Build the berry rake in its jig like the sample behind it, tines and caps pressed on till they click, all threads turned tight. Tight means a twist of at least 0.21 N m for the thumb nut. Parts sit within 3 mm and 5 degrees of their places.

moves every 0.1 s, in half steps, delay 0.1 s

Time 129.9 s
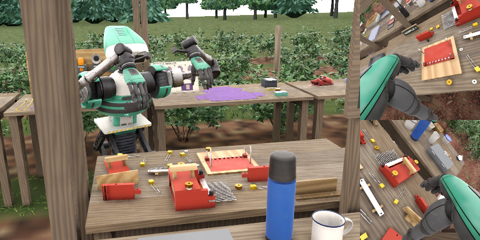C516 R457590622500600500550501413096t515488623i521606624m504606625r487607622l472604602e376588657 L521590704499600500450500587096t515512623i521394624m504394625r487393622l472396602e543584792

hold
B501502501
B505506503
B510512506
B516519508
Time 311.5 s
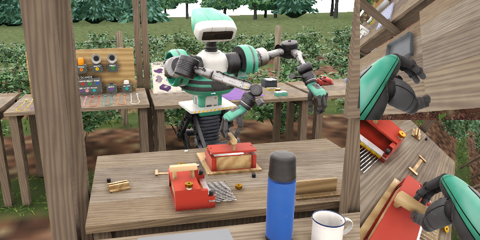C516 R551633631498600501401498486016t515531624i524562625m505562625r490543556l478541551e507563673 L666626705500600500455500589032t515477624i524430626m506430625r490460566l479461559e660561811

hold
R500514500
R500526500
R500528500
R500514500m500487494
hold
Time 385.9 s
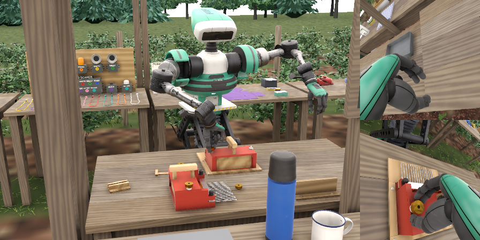C516 R529644629502600500522499598030t515524624i524569625m506569625r490540566l478540559e483579670 L666626705500600500455500589032t515477624i524430626m506430625r490460566l479461559e660561811

R500498498499382504500
R500498498498386502500
R498498498498406502500
R498498498498430502500e514482500
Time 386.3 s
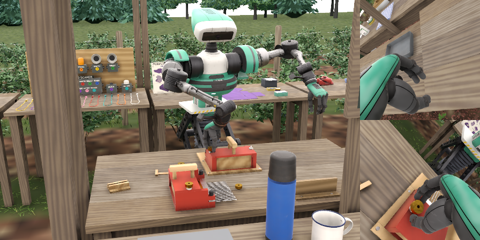C516 R529644629501600501445500583030t515524624i524569625m506569625r490540566l478540559e494577670 L666626705500600500455500589032t515477624i524430626m506430625r490460566l479461559e660561811

R498498498498462502500
R500498498498484502500
hold
R500500500
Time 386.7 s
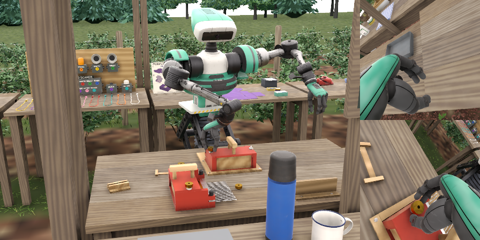C516 R529644629500600501435499576030t515524624i524569625m506569625r490540566l478540559e495575670 L666626705500600500455500589032t515477624i524430626m506430625r490460566l479461559e660561811

hold
Ri500499500
Rt500505500i500495500m500495500
hold
Rt500505500i500495500m500495500
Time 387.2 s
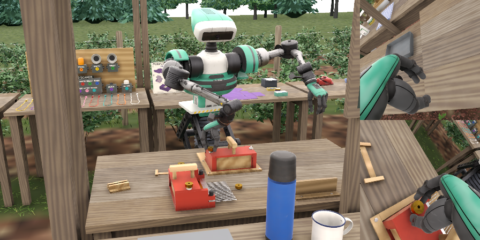C516 R529644629500600500435499576024t515527624i524566625m506566625r490540566l478540559e495575670 L666626705500600500455500589032t515477624i524430626m506430625r490460566l479461559e660561811

Rt500502500i500495500m499500500
R500500500500512500500t501505499i499497499m500498499r500500499
R500500500500530500500t501510497i499496498m500495498r500500497l501500498
R500500500500560498500t501512497i499496498m500494498
R500500500500588498500t501509498m500495499r500500497l501501497e478512499
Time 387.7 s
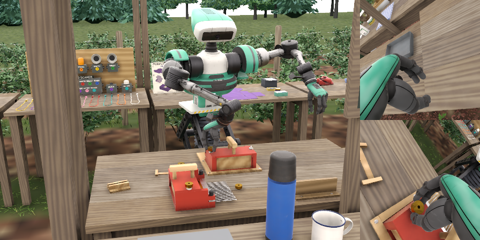C516 R529644629500600500446500584021t515529624i524564625m506565625r490540564l479540558e495577670 L666626705500600500455500589032t515477624i524430626m506430625r490460566l479461559e660561811

R498500500500608500500t501509498i499495499r500500497
R498500502500616500500i499494499r500500497l500500498
R498500502500618500500m500494498r500500497l500500498e404500506
R498500502500616500500t502511497r500500497l500500498
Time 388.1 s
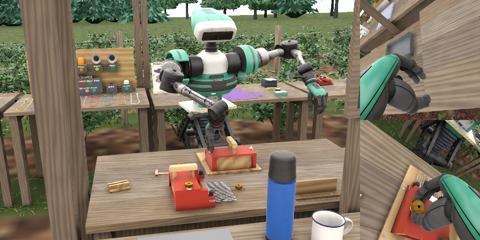C516 R529644629500600500517500599020t514529624i524564625m506565625r490540561l479540555e482578670 L666626705500600500455500589032t515477624i524430626m506430625r490460566l479461559e660561811

R498500500500616500500t502513496i498494498l500501498
R498498502500616498500t502514496i498493498m500494498r500501497l500501498e380490536
R498498502500618498500l500501498
R498498502498616498500l500501498
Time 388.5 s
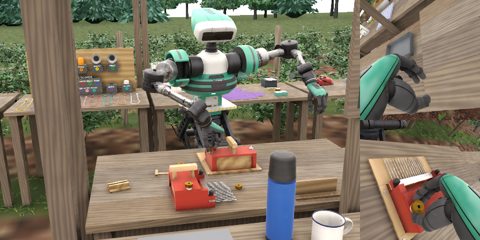C516 R529644629499600500582500557020t514530624i524564625m506565625r490540558l478541553e460576677 L666626705500600500455500589032t515477624i524430626m506430625r490460566l479461559e660561811

R498498500498610500500m500493497r500501499e410480552
R498498500498602500500
R498500500498596500500
R500498500498586500500r499502499e467472526
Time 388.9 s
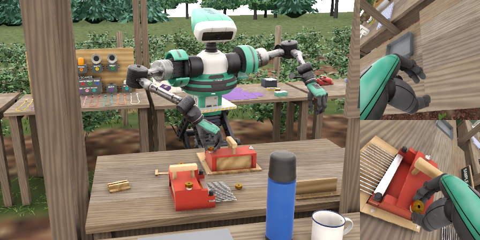C516 R529644629499600501599501486020t514530624i524564625m506565625r490541556l478542551e445573685 L666626705500600500455500589032t515477624i524430626m506430625r490460566l479461559e660561811

R500498500498578500500
R500500502500576500500e487492512
R500500502500578498500
R500500500500582500500
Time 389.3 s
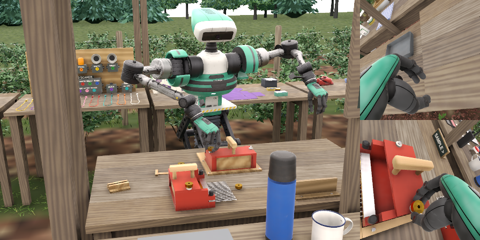C516 R529644630499600500578501437020t514530624i524564625m507565625r490543556l478542551e442570688 L666626705500600500455500589032t515477624i524430626m506430625r490460566l479461559e660561811

R500498500500588500500
R500498500500600500500
R502500500498612500500
R502500500498618500500
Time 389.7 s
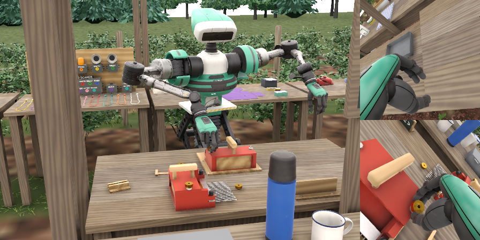C516 R529644630500600501516501401020t514530624i524564625m507565625r490543556l478542551e448571683 L666626705500600500455500589032t515477624i524430626m506430625r490460566l479461559e660561811

R502498500500618500500e592500448
R502498500500618500500
R502498500500618502500e600506459
R502498500502618502500
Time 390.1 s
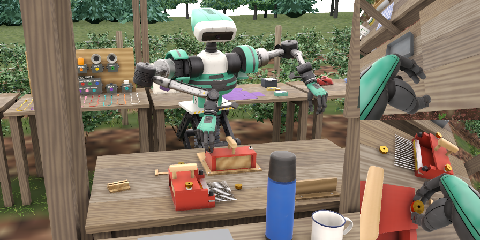C516 R529644629501600499448500415020t514530624i524564625m507565625r490543556l478542551e466572674 L666626705500600500455500589032t515477624i524430626m506430625r490460566l479461559e660561811

R502498500502618502500e592518476
R500498500502618500500
R500498500502610500500e579502488
R502500500502592500500e568480493
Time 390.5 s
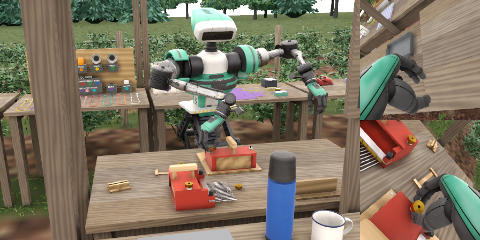C516 R529644629500600499403500478020t514530624i524564625m507565625r490543556l478542551e482575670 L666626705500600500455500589032t515477624i524430626m506430625r490460566l479461559e660561811

R502498500502568500500e550470498
R502498502502536500500t504513497
hold
hold
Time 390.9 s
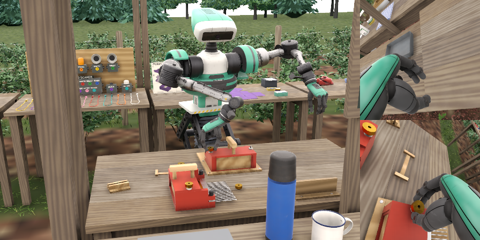C516 R529644629500600500401500517020t515530624i524564625m507565625r490543556l478542551e489572670 L666626705500600500455500589032t515477624i524430626m506430625r490460566l479461559e660561811

hold
R500498500500482500500t502512497m499494498
R500498500500460500500t501505499i499497499m500497499
R500498500500428500500t499500500i500501500m501500500
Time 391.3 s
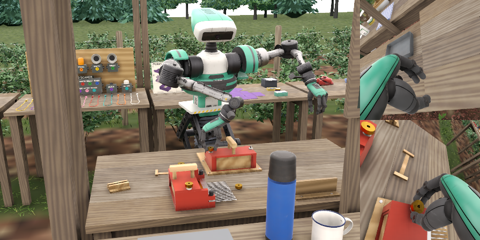C516 R529644629500600500400500509020t516530624i524564626m506565625r490543556l478542551e487571670 L666626705500600500455500589032t515477624i524430626m506430625r490460566l479461559e660561811

R500498500500402500500t499499500m501501500e448470507
R500498500500386500500t499498500i500501500m500502500
R500500502500384500500t500498500i500502500m500502500e422466518
R498500502500384500500t500496500i500504500m500504500
